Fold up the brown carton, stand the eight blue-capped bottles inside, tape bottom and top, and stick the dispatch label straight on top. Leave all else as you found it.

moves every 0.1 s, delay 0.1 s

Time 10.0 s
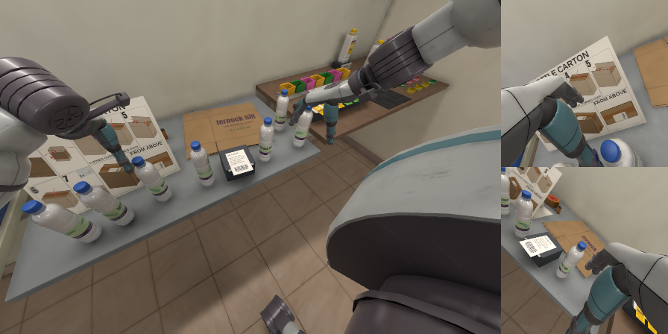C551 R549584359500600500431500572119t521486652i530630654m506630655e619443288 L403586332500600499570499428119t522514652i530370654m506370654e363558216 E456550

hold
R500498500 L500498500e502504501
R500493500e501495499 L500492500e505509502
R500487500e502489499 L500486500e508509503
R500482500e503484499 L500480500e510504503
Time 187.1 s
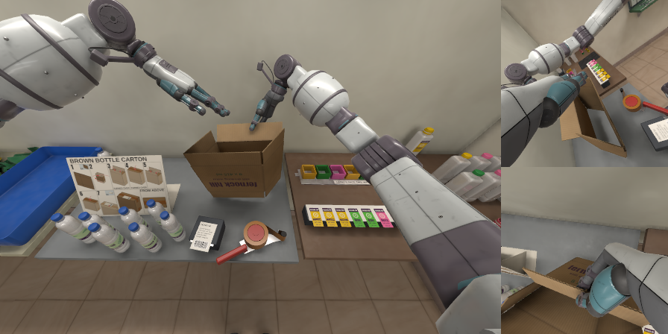C547 R501596398450549429501583556000t522543653i531561654m508560652e588576328 L448567368500600502400500502031t572372592i537323619m506318634e352545292 E500546

R500504505i498484493m500495498
R500508511 Lm500501500
R500511516 Lm500496495
R500513520
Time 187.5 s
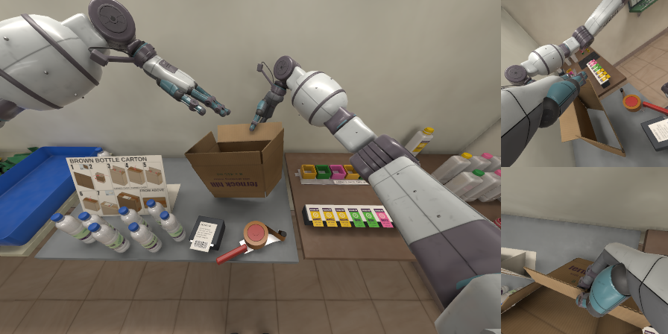C547 R501598401450549428500583556000t523543653i532561655m508560652e586576328 L448567368500600502400500502032t572372592i537323619m506315632e352545292 E500546

R499513522501500500500
R500511523504500500500 Lm500501500
R500509523507500500500 Lm500501500
R500507523510501500500 Lm500496494
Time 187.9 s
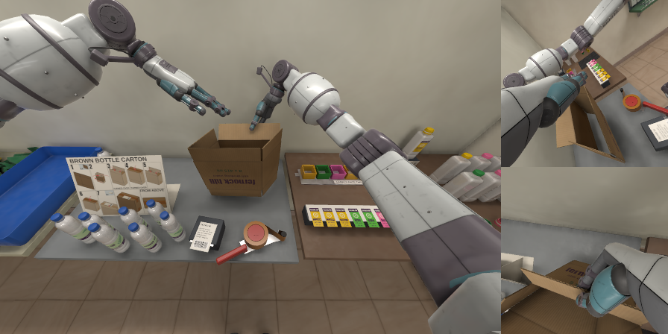C547 R501603410450550429500582558000t523543653i532561654m508561652e579573331 L448567368500600502400500502033t572372592i537323619m506315631e352545292 E500546

R499506522512501500500
R500505518511501500500
R501503512507500500500
R500502506504500500500t503527489
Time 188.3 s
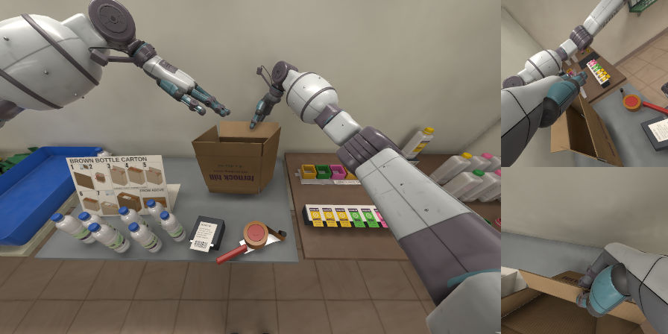C547 R501607420449560438500572569000t523543652i532561654m508561653e577572332 L448567368500600502400500502033t572372592i537323619m506315631e352545292 E500546

Lm500501500
R500501500 Lm500496495
hold
Lm500495494
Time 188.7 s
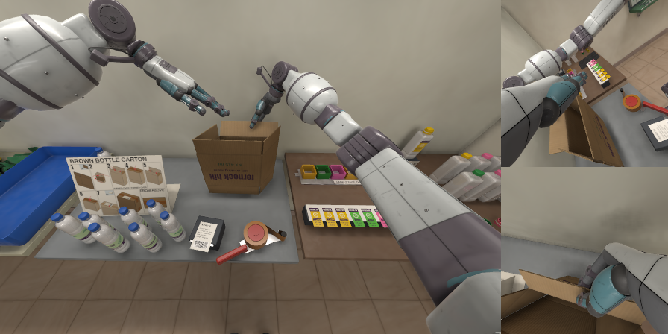C547 R501607421450562440500570571000t523543652i532561655m508561653e577572332 L448567368500600502400500502032t572372592i537323619m506317634e352545292 E500546

Lt509505501i499501501m500496494
R500500500 Lt533533514i497506505m500501498
Lt533574535i495512509m500511502
Rt502527489 Lt500610546i494513508m500522502
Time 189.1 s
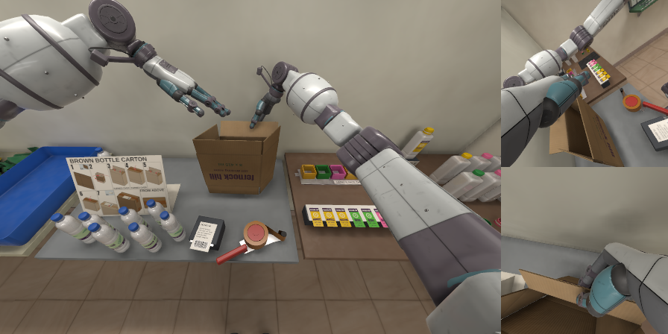C547 R501607421449562440500570571000t523543652i532561655m508561653e577572332 L448567368500600502400500502041t586381596i536325621m506314630e352545292 E500546

Lt444622532i496510505m500520499
Lt418599503m500510497
Lt441556489i499502501m500504498
Lt470524487
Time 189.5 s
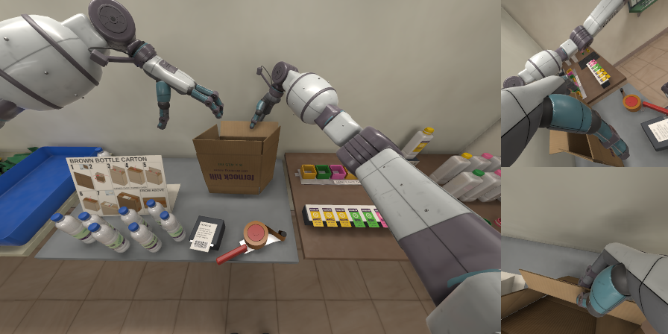C547 R501607421449562440500570571000t522543652i532561655m508561653e577572332 L448567368500600502400500502119t552521643i530340630m506338632e352545292 E500546

hold
Lt497503496
L501500500t495501498
L504503504500500499500t499500499
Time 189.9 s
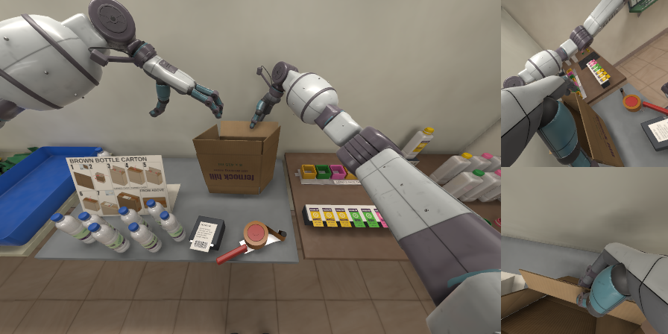C547 R501607421449562440500570571000t522543652i532561655m508561653e577572332 L448567368500600502400500502119t523544631i530340630m506340631e352545292 E500546

Rt501526490 L507508508500500498500
L512516516499500495500
L517522523499500493500
L522527529499500492500
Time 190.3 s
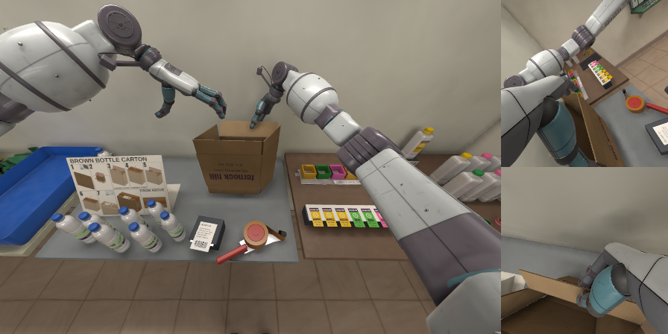C546 R501607421450562440500570572000t522543652i532561655m508561653e577572332 L452570372504600501400503502119t522544630i530340630m506340631e354547295 E500546

L524530531499500491500e519519518
L525532530500501491500e520520517
L523531528500501491500e520522516
L519532522500500493500e517522512
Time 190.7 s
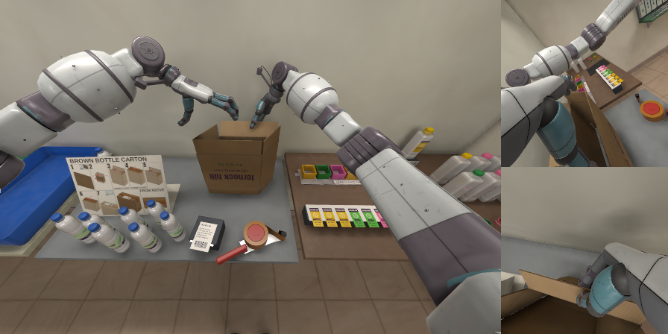C547 R501607421450562440500570572000t522543652i532561655m508561653e577572332 L462583384516599499401516503119t522544630i530340630m506340631e363556302 E500546

L516533515500500495500e513520507
L515528508
L516522502
L520514499501499500500
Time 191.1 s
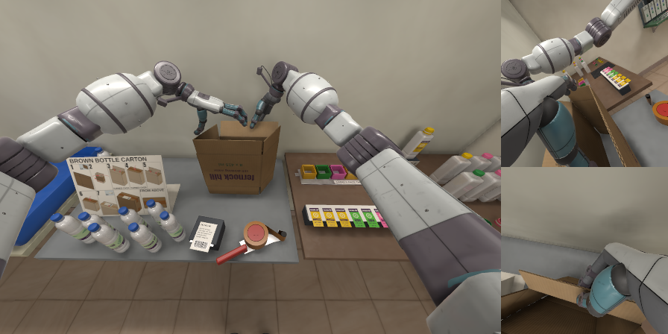C547 R501607421450562440500570572000t522543652i532561655m508561653e578572331 L470596391524597498403524503119t522544630i530340630m506340631e369564307 E500546

R500500499500500500500 L527509498
L531507499t499499501
L532506499t498499501e513504510
L531506499e513504509
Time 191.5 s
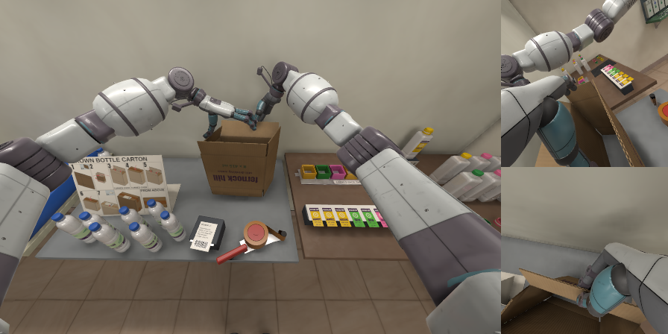C546 R501607422450562440501570572000t522543652i532561654m508562653e578573332 L480600392522598499403522502119t523545629i530340630m506340631e374566311 E500546

R499500500 L529508499t497498501e514506508
L526513499t496498501e514509507
L523517499e512511505
L519522499e510513504
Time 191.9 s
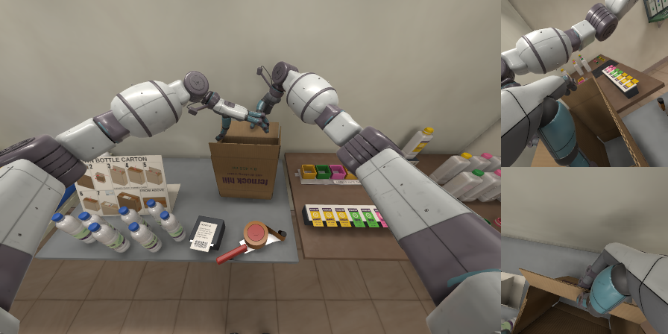C547 R501607422450562440501570572000t522543652i532561654m508562653e578572332 L492603391523597499403523502119t522545629i530340630m506340631e380567314 E500546

L515523500e509513502
L511520500e507511501
L509515500
L507511500
